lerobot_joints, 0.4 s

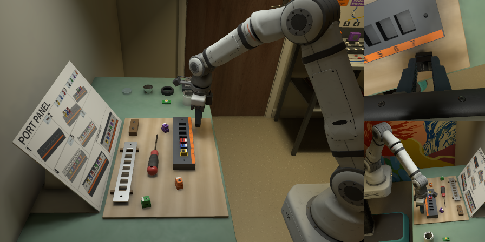R joints 50 31 101 0 48 -34, 405 -413 61, -1 0 -100, -27 -96 0, 20. Torso joints 461. Base. Camera 529 409 674, -6 -80 -60, -100 5 3
{"j1.pos": 50.0, "j2.pos": 31.1, "j3.pos": 100.9, "j4.pos": -0.5, "j5.pos": 48.4, "j6.pos": -34.2, "grip.pos": 18, "t1.pos": 460.8, "forward.pos": 0.0, "left.pos": 0.0, "turn_left.pos": 0.0}

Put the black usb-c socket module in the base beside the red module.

{"j1.pos": 45.9, "j2.pos": 27.6, "j3.pos": 100.9, "j4.pos": -0.2, "j5.pos": 52.1, "j6.pos": -2.9, "grip.pos": 0, "t1.pos": 460.7, "forward.pos": 0.0, "left.pos": 0.0, "turn_left.pos": 0.0}
